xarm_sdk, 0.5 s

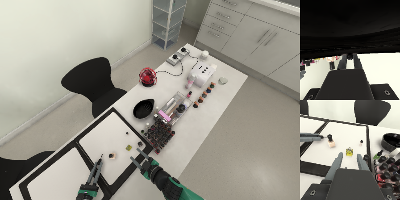R 297 53 94, 68 50 -54, 59 -81 0, 40. L 310 276 27, 88 -34 -33, 36 93 0, 17. Base. Camera 261 -18 763, 44 -13 -89, -28 -96 0
right.set_servo_cartesian([297.1, 52.8, 94.2, -179.6, -57.1, 36.0])
right.set_gripper_position(429)
left.set_servo_cartesian([310.0, 276.5, 27.4, -179.4, 70.8, 159.3])
left.set_gripper_position(183)
base.move(0.0, 0.0, 0.0)

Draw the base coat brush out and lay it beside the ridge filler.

right.set_servo_cartesian([295.8, 52.2, 97.0, -179.5, -57.6, 35.9])
left.set_servo_cartesian([310.0, 276.3, 27.5, -179.5, 70.7, 159.3])
left.set_gripper_position(3)
